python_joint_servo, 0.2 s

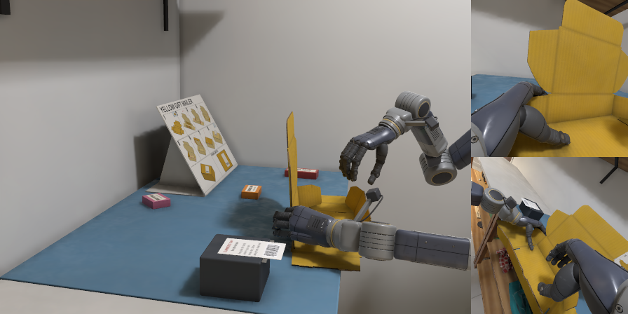R joints 27 52 -54 107 40 -78 13, 515 -22 946, 21 16 -96, 76 59 27, 46, tips 15 16 124, 21 78 126, 4 77 126, -13 78 122, -28 81 110. L joints 41 40 -59 67 106 -27 -26, 663 110 851, 32 -79 -52, -89 -6 -45, 67, tips 24 2 125, 21 -73 125, 4 -87 125, -12 -85 122, -27 -87 109. Torso joints 493. Base. Camera 609 1221 1253, 18 -96 -21, -98 -18 1
right.servo_j([0.466, 0.901, -0.936, 1.873, 0.704, -1.364, 0.233])
right.gripper.move(0.046)
right.move_thumb(0.015, 0.016, 0.124)
right.move_index(0.021, 0.078, 0.126)
right.move_middle(0.004, 0.077, 0.126)
right.move_ring(-0.013, 0.078, 0.122)
right.move_little(-0.028, 0.081, 0.110)
left.servo_j([0.713, 0.705, -1.031, 1.163, 1.842, -0.474, -0.461])
left.gripper.move(0.067)
left.move_thumb(0.024, 0.002, 0.125)
left.move_index(0.021, -0.073, 0.125)
left.move_middle(0.004, -0.087, 0.125)
left.move_ring(-0.012, -0.085, 0.122)
left.move_little(-0.027, -0.087, 0.109)
torso.move(0.493)
base.move(0.000, 0.000, 0.000)

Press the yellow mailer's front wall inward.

right.servo_j([0.316, 0.877, -0.969, 1.865, 0.423, -1.314, 0.457])
right.gripper.move(0.085)
right.move_thumb(0.015, -0.006, 0.124)
right.move_index(0.021, 0.097, 0.126)
right.move_middle(0.004, 0.097, 0.126)
right.move_ring(-0.013, 0.100, 0.122)
right.move_little(-0.028, 0.099, 0.106)
left.servo_j([0.681, 0.663, -0.995, 1.141, 1.870, -0.468, -0.583])
left.gripper.move(0.082)
left.move_thumb(-0.005, 0.018, 0.118)
left.move_index(0.021, -0.072, 0.125)
left.move_ring(-0.013, -0.085, 0.122)
torso.move(0.491)
